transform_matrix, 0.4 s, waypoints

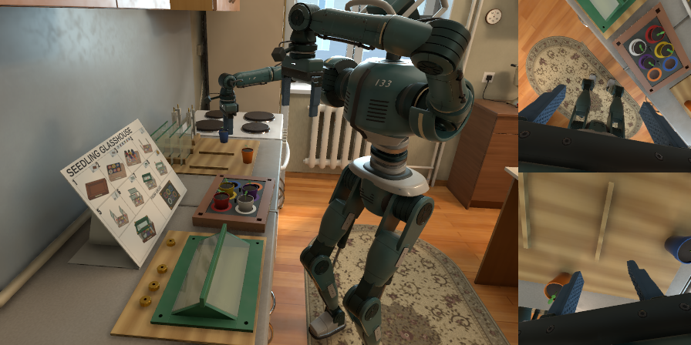R 330 -562 124, 0 0 -100, -17 -99 0, 66. L 413 53 378, 0 0 -100, 0 -100 0, 110. Base. Camera 940 757 596, -46 -78 -42, -87 50 2
right matrix: 0.985 -0.171 0.001 0.330 -0.171 -0.985 0.002 -0.562 0.000 -0.002 -1.000 0.124; gripper: 0.066
left matrix: 1.000 0.002 0.000 0.413 0.002 -1.000 -0.001 0.053 0.000 0.001 -1.000 0.378; gripper: 0.110
base: 0.000 0.000 0.000

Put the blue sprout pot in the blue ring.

right matrix: 0.985 -0.171 0.001 0.286 -0.171 -0.985 0.002 -0.713 0.001 -0.002 -1.000 0.100
left matrix: 1.000 0.002 0.000 0.413 0.002 -1.000 0.000 0.053 0.000 0.000 -1.000 0.378
